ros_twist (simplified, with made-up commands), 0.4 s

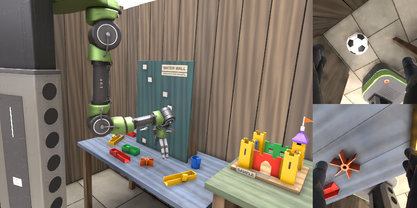R 366 -396 114, 1 0 -100, -75 -66 0, 126, tips 0 -75 146, 12 74 147, -12 74 147. L 439 590 112, 3 3 -100, 48 -88 -1, 126, tips 0 75 145, 12 -74 147, -12 -74 147. Base. Camera -662 -720 588, 93 32 -18, 33 -94 4

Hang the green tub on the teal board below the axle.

right_twist: {linear: {x: -0.001, y: -0.001, z: -0.048}, angular: {x: 0.00, y: 0.00, z: 0.00}}
right_gripper: {position: 0.126}
right_thumb: {thumb_x: 0.000, thumb_y: 0.000, thumb_z: 0.000}
right_index: {index_x: 0.000, index_y: 0.000, index_z: 0.000}
right_middle: {middle_x: 0.000, middle_y: 0.000, middle_z: 0.000}
left_twist: {linear: {x: -0.001, y: -0.001, z: -0.048}, angular: {x: 0.00, y: 0.00, z: 0.00}}
left_gripper: {position: 0.126}
left_thumb: {thumb_x: 0.000, thumb_y: 0.000, thumb_z: 0.000}
left_index: {index_x: 0.000, index_y: 0.000, index_z: 0.000}
left_middle: {middle_x: 0.000, middle_y: 0.000, middle_z: 0.000}
cmd_vel: {linear: {x: 0.000, y: 0.000}, angular: {z: 0.000}}
